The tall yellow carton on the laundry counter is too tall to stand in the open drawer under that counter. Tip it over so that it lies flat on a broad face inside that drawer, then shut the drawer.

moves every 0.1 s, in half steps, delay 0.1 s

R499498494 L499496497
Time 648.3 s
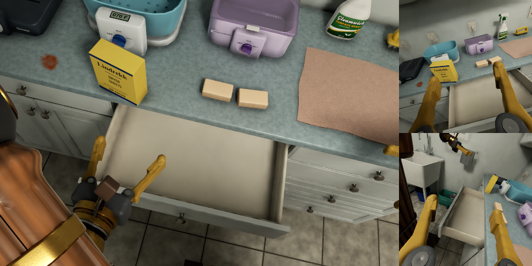C565 R611643295403523506506499600100e680572241 L482634301530524592595494470100e459548263

R501502496 L499504494
R501512496e482534519 L498514496e512512508
R499526497e482548519 L499528494e510528507
R499544497e482566519 L498542496e512542508
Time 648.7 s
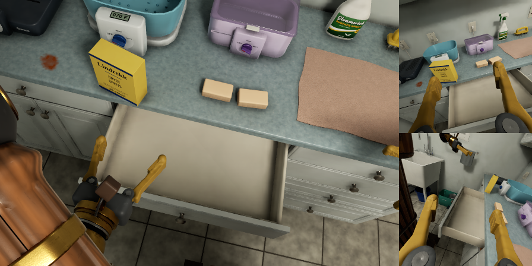C565 R611644295403523506506499600100e680572241 L482635301530524592595495470100e459548263

R499556497e480576522 L498556496e506556509
R499562494e480580522 L498562496e503564509
R499558494e481578521 L498560496e503562509
R501548496e482568519 L497550493e509548508
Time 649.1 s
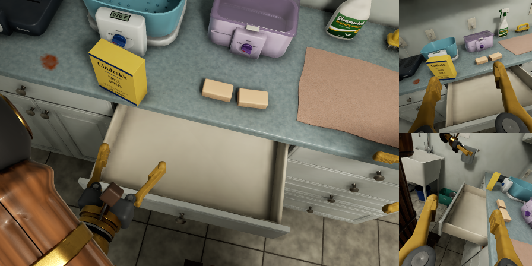C565 R611654295403523505505499600100e679581241 L482645301530524592595495470100e458557263

R501546496e482566519 L499546494e512546508
R501548496e482568519 L499548494e512546508
R499548497e483570517 L498548496e512548508
R499548497e483570517 L498550496e512548508
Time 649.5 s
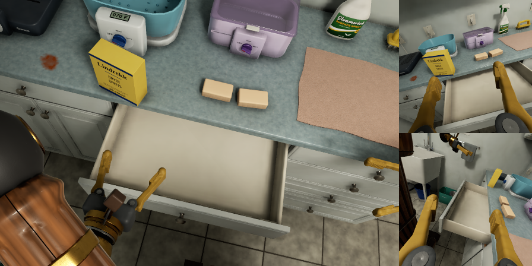C565 R611662295403523506505499600100e679590242 L482653301530524592595495470100e458566263

R499550497e483572517 L498550496e510550507
R501550496e483570517 L499550494e510550507
R501550496e483570517 L499550494e510550507
R501548496e483570517 L498550496e512550508
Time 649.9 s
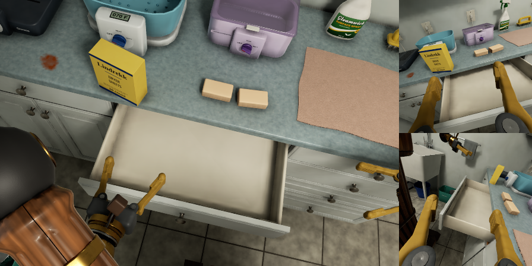C565 R611671295403523506506499600100e679598242 L482662301530524592595495470100e458574263

R501548496e483570517 L498550496e512550508
R499544497e484566516 L499544497e514544507
R499532497e485556514 L499534497e517532507
Le517518507
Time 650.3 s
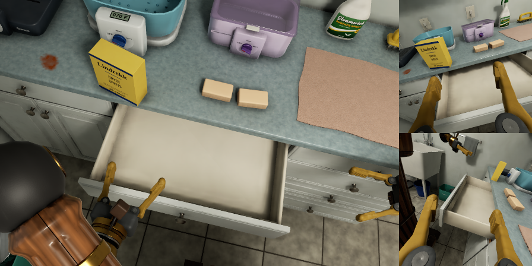C565 R611679295403523506506499600100e679607242 L482670301530524592595495470100e458583263

hold
R499500494
hold
hold
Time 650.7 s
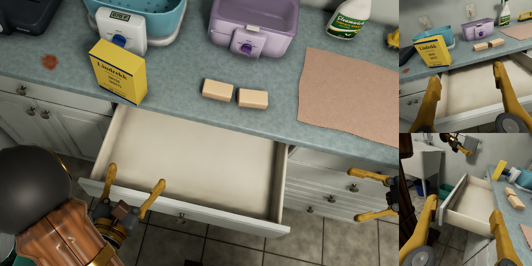C565 R611680295403523506506499600100e680609241 L482671301530524592595495470100e459585263

hold
L499500494
E409500
hold
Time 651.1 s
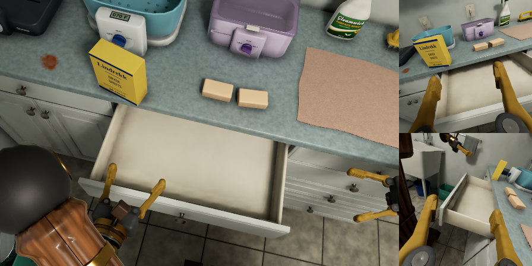C565 R611681295403523506506499600100e680609241 L482671301530524592595495470100e459585263

hold
hold
hold
hold
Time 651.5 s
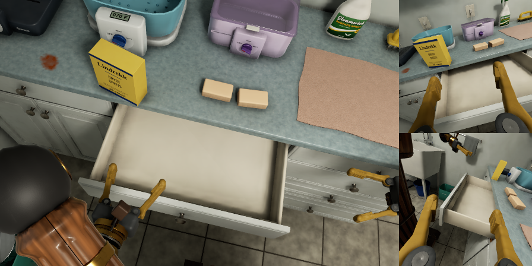C565 R611681295403523506506499600100e680610241 L482671301530524592595495470100e459585263

L498498506496498501500
L499496518489494501500
L503492540479490502500
L505488560470486504500
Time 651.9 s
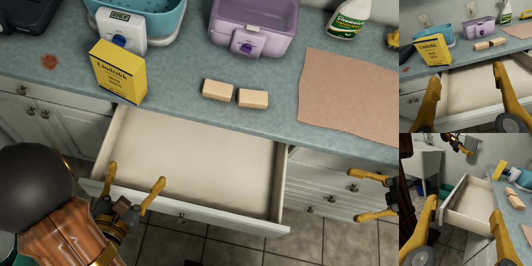C565 R611681295403523506506499600100e680610241 L482671303529527592596494472100e460583263

L507484575463480504500
L508478586461476505500
L511476591461472505500
L512472593463468504500
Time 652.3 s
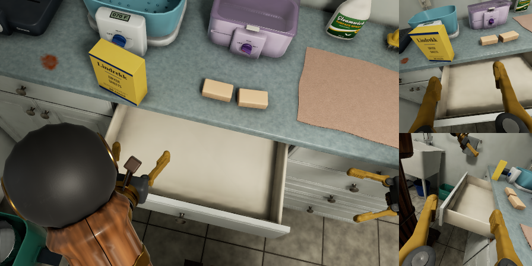C565 R611681295403523506506499600100e680610241 L484669316518546587598491484100e474570262

L514472594466464502500e636462511
L514470594470462502500e648482521
L515470592475460501500e659504528
L514472587481458501500e655524533
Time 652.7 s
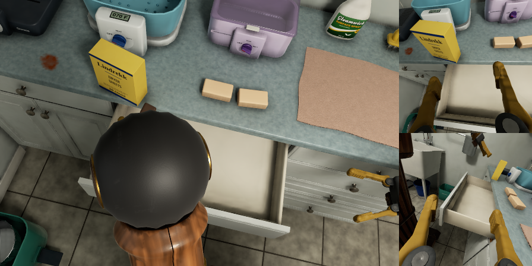C565 R611681295403523506506499600100e680610241 L486665333501562578599491506100e494559261

L511476583485454500500e646542537
L507480575491452502500e630556538
L505484568493452502500e615568540
L500486563497452503500e600576542
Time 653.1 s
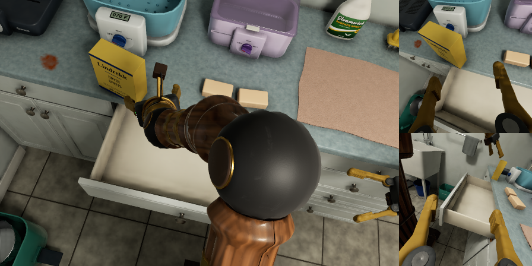C565 R611681295403523506506499600100e680610241 L487661347481569570594493532100e518561263

L496488555498452506500
L494492550502452507500
L491496543502454507500
L491498539503454509500e530590546
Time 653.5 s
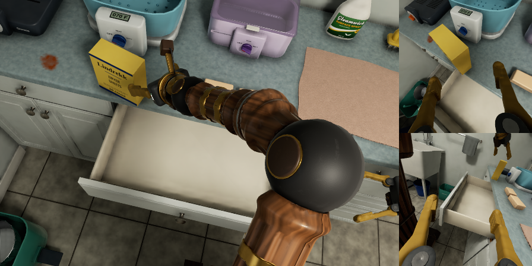C565 R611681295403523506506499600100e680609241 L487659357461569561582495557100e533570267

L487500531503454511500e512588550
L483502528504454514500e497588553
L478506525506456514500e484590556
L475510520506458514500e475592555
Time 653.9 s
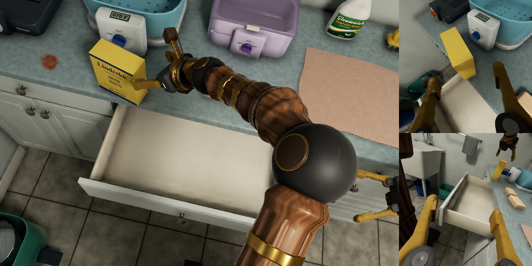C565 R611681295403523506506499600100e680609241 L485660364440565547561499579100e539583273

L477512514507468512500e470586552
L483508508505478510500e473574542
L489504501504488507500e476558532
L494500498
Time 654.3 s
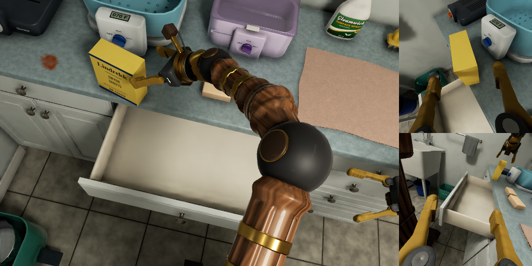C565 R611681295403523506506499600100e680610241 L482662367430560539548500588100e537590277

hold
hold
hold
hold
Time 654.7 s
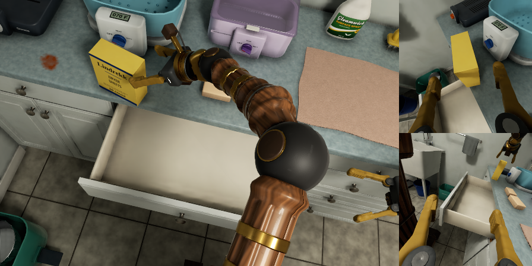C565 R611681295403523506506499600100e680610241 L481662367428559538547500588100e537591278

hold
L500498494
L500498492
hold
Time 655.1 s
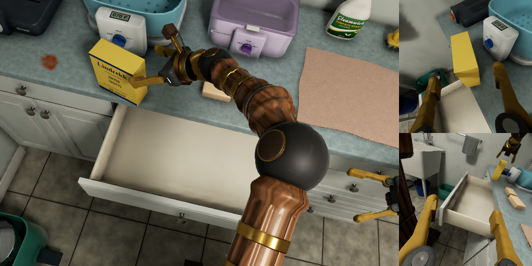C565 R611681295403523506506499600100e680610241 L481662367428559538547500588100e537591278

hold
hold
L489508501
L477520508500498500500e446546534
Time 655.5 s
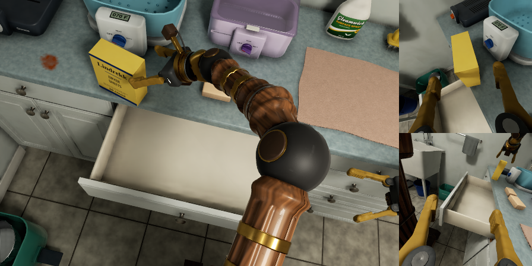C565 R611681295403523506506499600100e680610241 L481662367429559538547500588100e537591277

L459536517e422560546
L447546524e406570549
L443546525e408582550
L448540522
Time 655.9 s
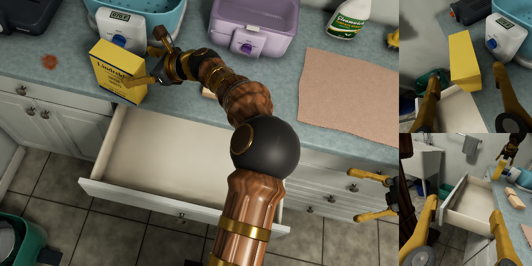C565 R611681295403523506506499600100e680610241 L474668371428559537546501589100e530594281

L461530513
L473522507500500500500
L485510500
hold
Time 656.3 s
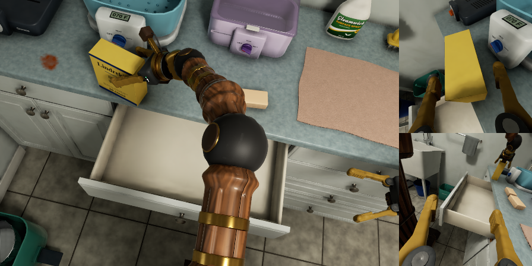C565 R611681295403523506506499600100e680610241 L467673374428559536545501589100e521601285

hold
L502500492502502501460
L502500492502502501460
L502500492500502500460
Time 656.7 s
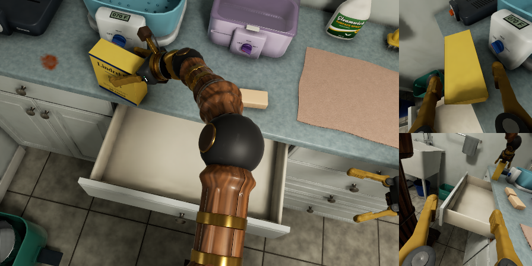C565 R611681295403523506506499600100e680610241 L467673374428559537545500589090e520602286

L502498492500500500464
hold
hold
hold
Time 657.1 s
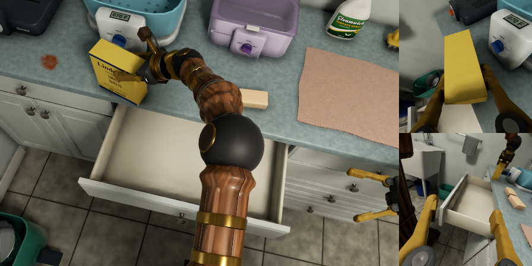C565 R611681295403523506506499600100e680610241 L467674374428559536545500589055e520602286

hold
L500490487501502496500
L500480479502504492500
L499464462504508487500
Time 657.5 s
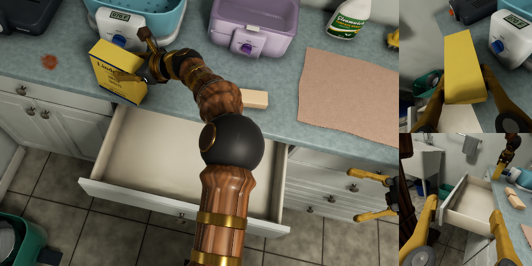C565 R611681295403523506506499600100e680610241 L467673374429560537546500589054e520601286

L499450448506510479500
L502446430507512471500
L505452418508514465500
L511466414507514462500
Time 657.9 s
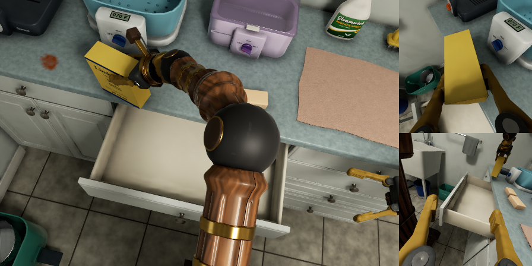C565 R611681295403523505505499600100e680610241 L467666364443569544551488585054e519581278

L517480413507516461500
L522494417507516461500
L526506420508516459500
L529516423508516459500
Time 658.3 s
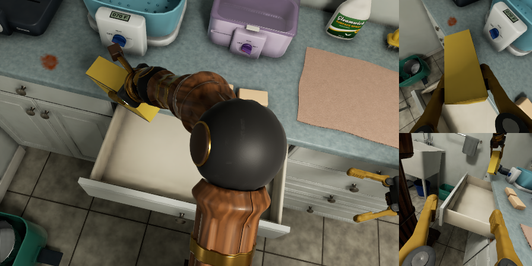C565 R611681295403523505505499600100e680610241 L470664351464578552554472579054e512566269

L532526426506516458500
L533536431508516459500
L535544437508518459500
L538552442508518459500
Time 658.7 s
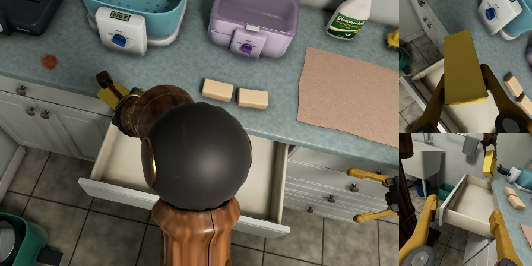C565 R611681295403523506505499600100e680610241 L475669340489581558552455573054e500562264

L541558447506518458500e380544510
L541566454508516459500e377562516
L542572462509516457500e375582520
L544582469509518457500e380604525
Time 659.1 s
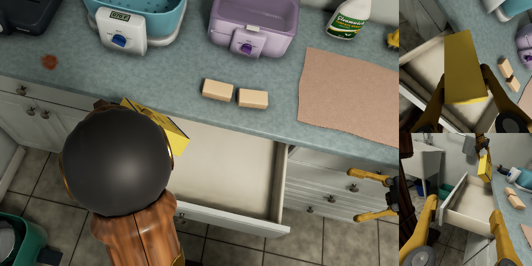C565 R611681295403523506506499600100e680610241 L482680332514578561546441566054e481567264

L546586478509518457500
L548590487508516459500
L543586494507514461500
L536572498505512468500
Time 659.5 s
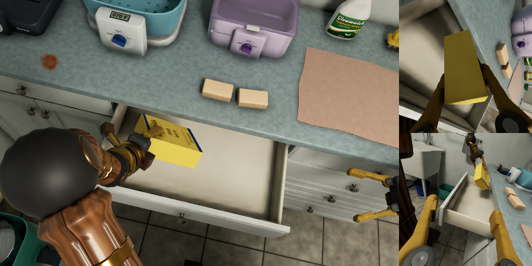C565 R611681295403523506506499600100e680610241 L489694331535571561538429560054e467580266

L525550499505508476500
L513526498
hold
L501500496
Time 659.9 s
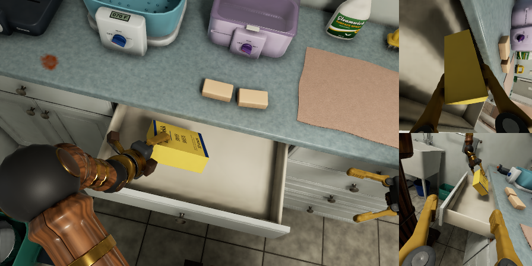C565 R611681295403523506506499600100e680610241 L493703331546564561532424556054e459595268

L499498496501500498500
hold
hold
L502494494
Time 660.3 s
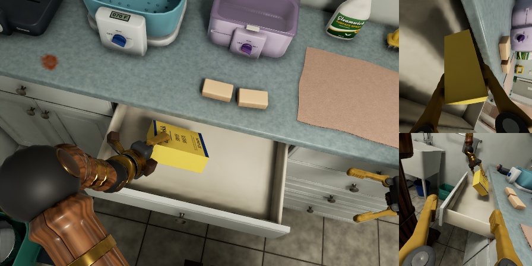C565 R611681295403523506506499600100e680610241 L493703331547564561531424556054e458596268

L507502498502502494500
L518518503504504487500
L529542515504508478500e529582544
L543564529507510471500
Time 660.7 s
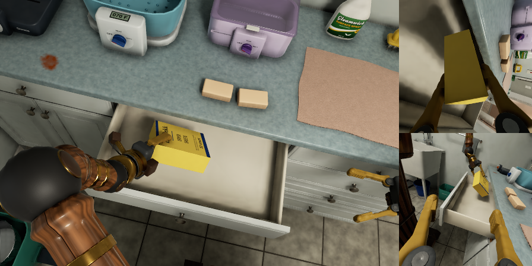C565 R611681295403523506506499600100e680610241 L495705332550562561529422555054e458598268

L553574539506512466500
L556572544506512466500
L552560542505512470500
L546546541505510474500
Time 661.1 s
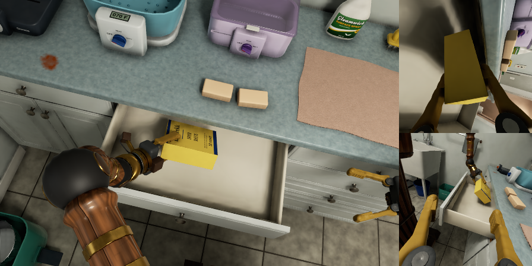C565 R611681295403523506506499600100e680609241 L503717340564549559518416551054e464616275

L540534535504508480500
L532524526503504484500
L523514515503502490517
L513504506
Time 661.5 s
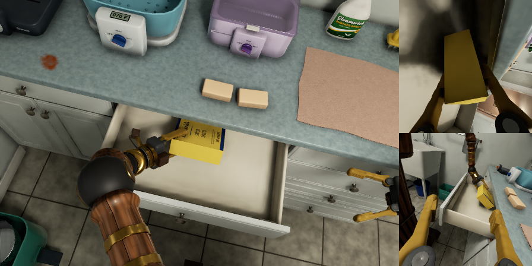C565 R611681295403523506506499600100e680609241 L509724346572541556511414549054e472631279

L504498499501500498500
hold
L502500492493500502509
L503508484484500504500
